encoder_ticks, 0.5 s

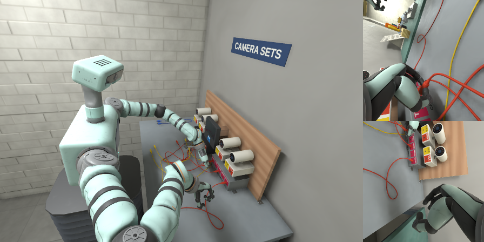R joints 76 94 -79 143 64 -80 71, 411 -305 192, 20 -44 -88, 91 42 0, 11, tips 14 22 91, 15 56 92, 6 36 62. L joints 71 37 -75 81 90 -42 -28, 559 18 58, 39 2 -92, -3 100 1, 1, tips 15 -29 89, 15 -48 91, 5 -38 52. Torso joints 296. Base. Camera 182 -668 779, 25 84 -48, 96 -26 5
2908,3117,1151,3674,2771,1142,2858,11,14,22,91,15,56,92,6,36,62,2858,2469,1192,2969,3072,1573,1724,1,15,-29,89,15,-48,91,5,-38,52,296,0,0,2048

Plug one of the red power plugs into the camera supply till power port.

2908,3118,1151,3675,2770,1142,2858,12,14,22,90,15,56,92,6,37,62,2835,2383,1240,2771,3216,1557,1484,0,17,-42,83,19,-34,81,5,-38,53,296,0,0,2048
